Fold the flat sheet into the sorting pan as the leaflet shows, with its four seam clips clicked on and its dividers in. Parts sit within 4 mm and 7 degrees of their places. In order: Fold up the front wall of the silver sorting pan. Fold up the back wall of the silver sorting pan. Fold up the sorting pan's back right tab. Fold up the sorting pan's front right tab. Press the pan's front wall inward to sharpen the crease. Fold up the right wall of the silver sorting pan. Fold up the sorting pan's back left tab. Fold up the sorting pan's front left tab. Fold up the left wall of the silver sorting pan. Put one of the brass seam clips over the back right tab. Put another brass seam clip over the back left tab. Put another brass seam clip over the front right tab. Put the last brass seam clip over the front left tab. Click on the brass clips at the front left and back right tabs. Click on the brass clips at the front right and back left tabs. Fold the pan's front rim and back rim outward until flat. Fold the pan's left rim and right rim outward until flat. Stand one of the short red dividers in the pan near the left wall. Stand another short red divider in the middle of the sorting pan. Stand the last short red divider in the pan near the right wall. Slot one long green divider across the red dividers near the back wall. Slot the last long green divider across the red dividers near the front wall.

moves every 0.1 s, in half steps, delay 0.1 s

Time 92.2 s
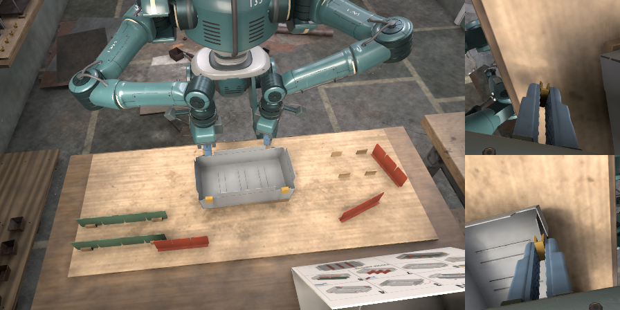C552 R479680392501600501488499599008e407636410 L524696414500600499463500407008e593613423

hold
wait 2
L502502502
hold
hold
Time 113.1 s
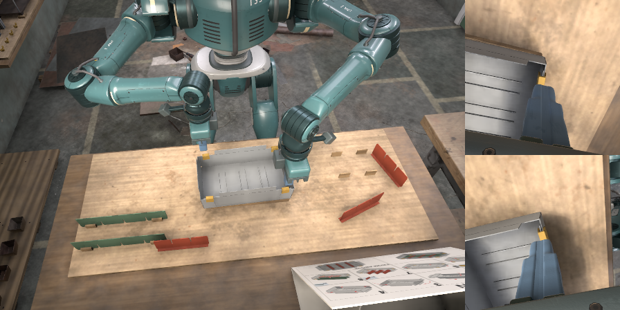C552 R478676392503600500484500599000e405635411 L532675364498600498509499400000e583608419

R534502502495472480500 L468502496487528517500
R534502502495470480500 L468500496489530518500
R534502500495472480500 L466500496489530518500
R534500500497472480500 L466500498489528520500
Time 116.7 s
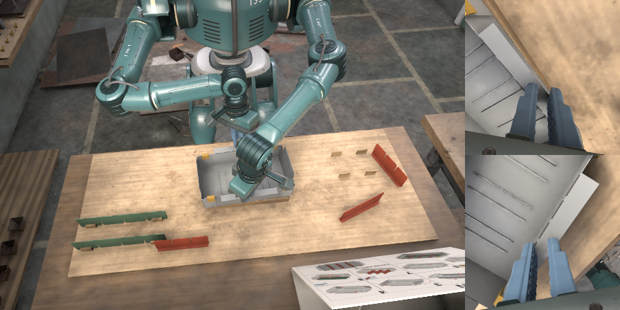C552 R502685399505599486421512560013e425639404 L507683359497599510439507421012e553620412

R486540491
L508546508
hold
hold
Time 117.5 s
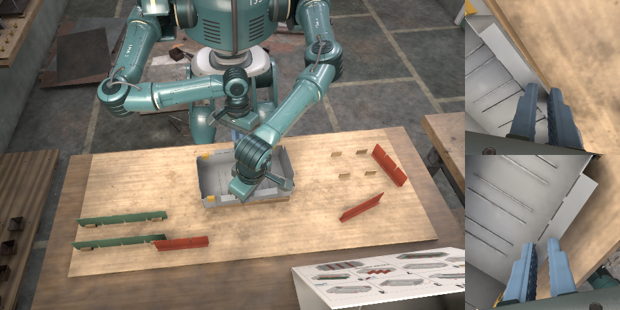C552 R502685399505599484421514560013e425639404 L507683359497599511439507421012e552621412

hold
R486536493 L508542508
R488520491 L506526506
R490500490506502506540 L504506506504500496540
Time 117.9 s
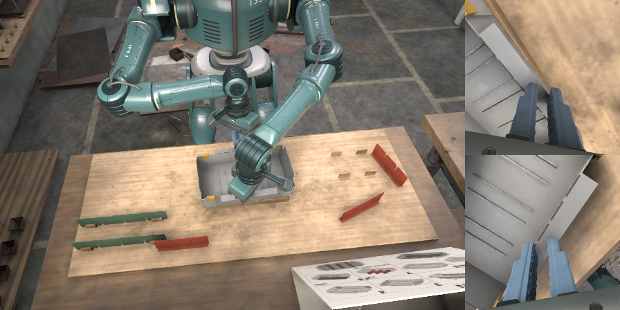C552 R502685399505599485421513560013e425639404 L507683359497599511439507421012e553621412

R487482487506502504540 L508488504500500496540
R486468489508502502540 L512472503494500498540
R480466497512502503537 L522464499488500497540
R472472499514500503500 L530472501486500497500
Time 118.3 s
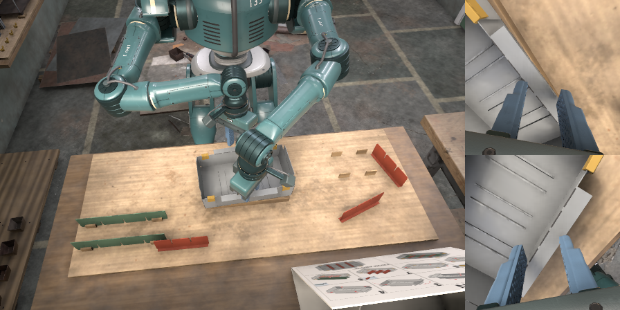C552 R499680397502600490421508561040e425637404 L509679359499600509439507421037e556618412

R466478496514500503500 L532478502486500499500
R470482499514500503500e478478503 L528480501486500499500
R482490499e486478501 L518488501
hold
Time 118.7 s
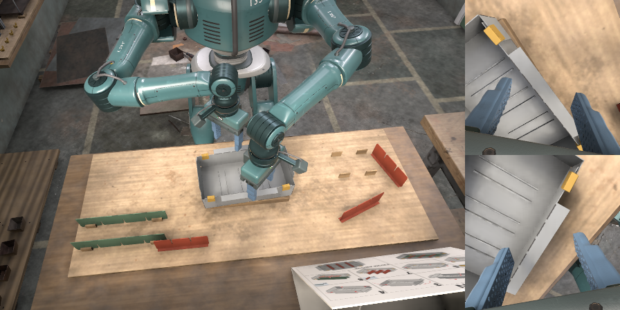C552 R493674396501600500421501562064e419632405 L516674359500600498439499421063e568611414

R500502500502500500500
hold
hold
hold
hold
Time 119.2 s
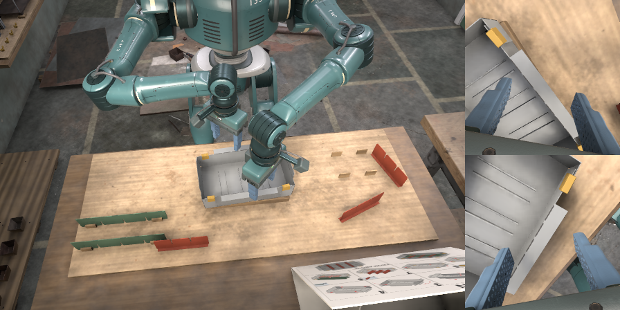C552 R493675396501600501421500562064e419632405 L516674359500600499439499421063e568611414

R500504500
hold
hold
R500502500
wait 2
L492502506497500514460
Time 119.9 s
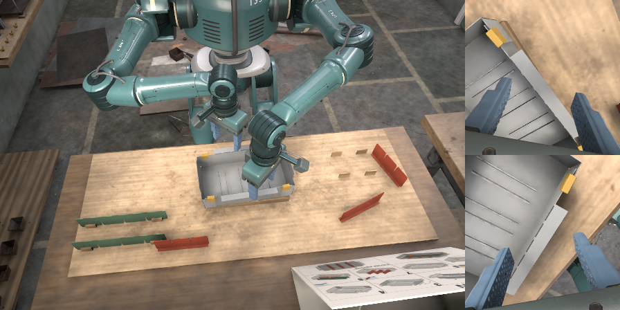C552 R493675396501600501421500562064e419632405 L516674359500600499439499421063e567611414

L482500509495500530460
L482498509492500536460
R504502500500500500460 L482498509494500536460
R518514503498498500460 L480500509494500536460
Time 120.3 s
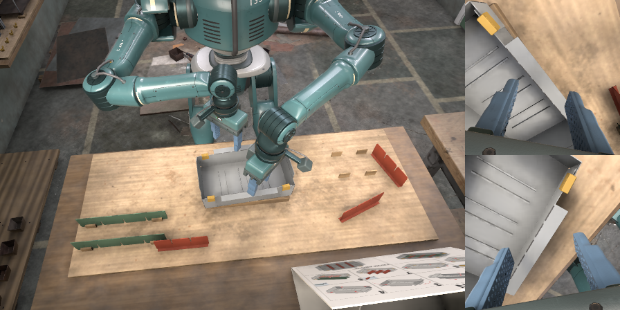C552 R493675397501600501421500562064e419632405 L512674361479598495441483421041e579614417

R534528508496496500460 L482500509494500536463
R540532508496496500460 L481506513494500536500
R536528506498496500468 L481510513495500532500
R520516503 L488508507497500518500
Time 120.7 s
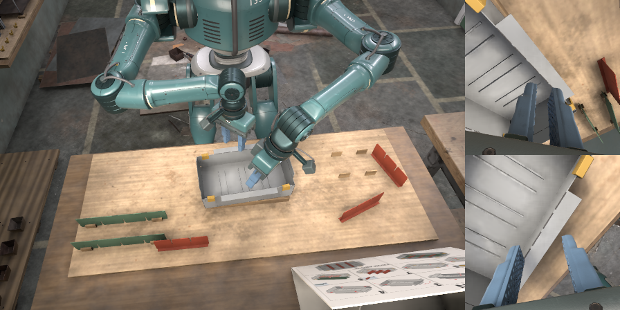C552 R500680398501600499420501560032e426635404 L508675364454588491448465423005e589622420

R506506502 L496502502500500506500
hold
R500500500
hold
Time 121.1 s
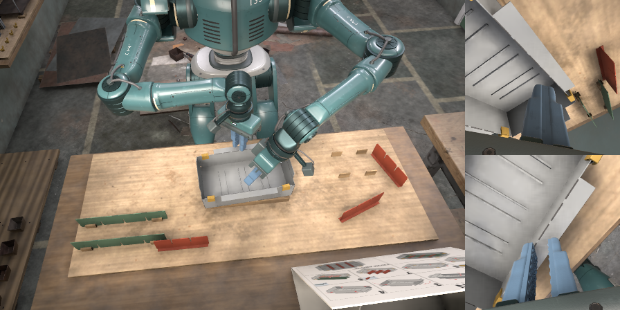C552 R502682398501600499419501559014e427635403 L507675364449586490449461423000e590623421

L500502500
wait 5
R500498500
hold
hold
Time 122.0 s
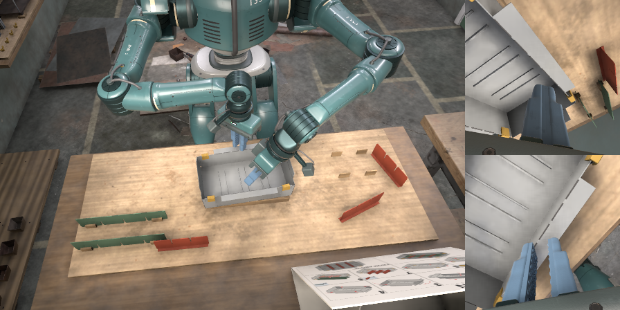C552 R502682398501600499419501559014e427635403 L507675364450586490449461423000e590623421

hold
R500510500 L500512500
R498520502 L502524500e500502500
R496522502 L502526496e496506498
R498518502 L502520490
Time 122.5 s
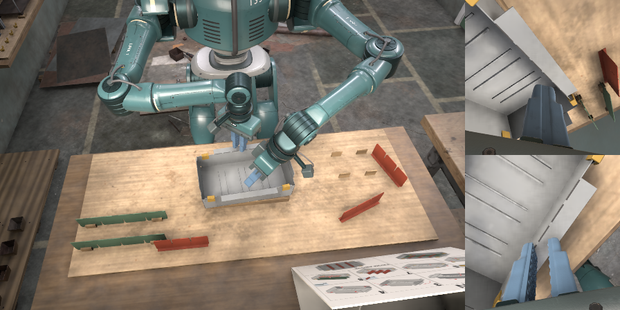C552 R501684398501600499419501559014e427636404 L507679364450586490449462423000e589624421

R496522502 L505518488
R496528502 L505518486
R496530500 L505516486502500496500
R496530500 L505518486504500490500
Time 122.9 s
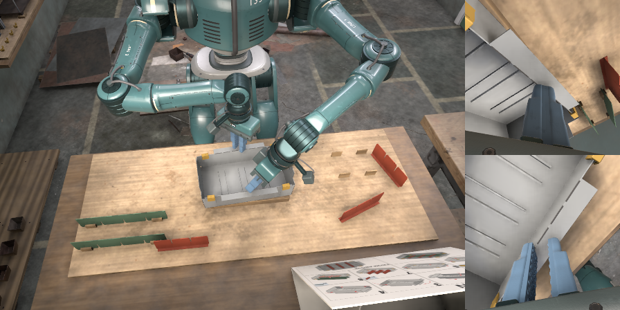C552 R501684399502600498419503559014e426637404 L508682362450586490449462423000e587625420

L505520486507502480500
L505520486511502471514
L505522486514500465500
L506524490516500463500
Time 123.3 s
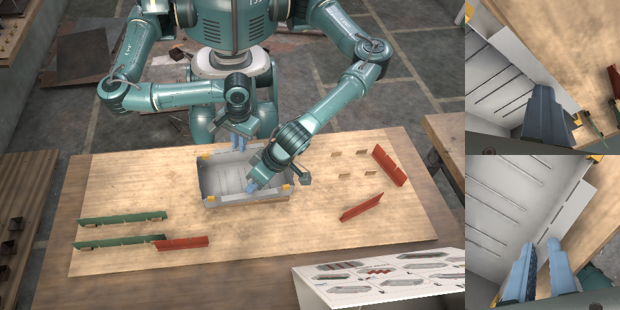C552 R501684399502600497419503559014e426637404 L507682361463593497443475422006e577621415

L512528499516502463500
L512530503516502465500
L512534505516500467500
L514536507513500471500
